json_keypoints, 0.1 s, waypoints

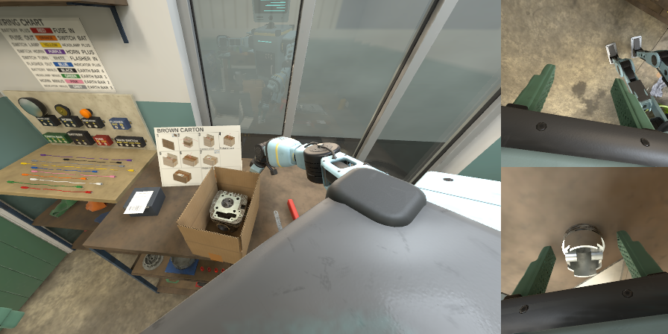R 595 -428 23, 20 10 -97, -43 90 0, 76. L 376 295 281, 0 -2 -100, -49 -87 2, 70. Base. Head -35 42. Camera 93 -48 662, 61 -43 -66, -57 -82 0
{"right": {"points": [570.5, -439.0, 139.5, 615.5, -471.1, 22.6, 574.3, -384.0, 22.5]}, "left": {"points": [376.9, 297.2, 401.5, 354.6, 256.1, 282.2, 398.1, 334.4, 280.7]}, "base": [0.0, 0.0, 0.000], "head": [-0.610, 0.726]}

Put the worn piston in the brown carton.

{"right": {"points": [570.9, -438.7, 140.0, 615.4, -469.6, 23.1, 575.3, -384.7, 23.1]}, "left": {"points": [377.4, 297.0, 401.0, 355.0, 255.9, 281.8, 398.5, 334.2, 280.3]}, "base": [-0.2, 0.0, 0.000], "head": [-0.604, 0.726]}
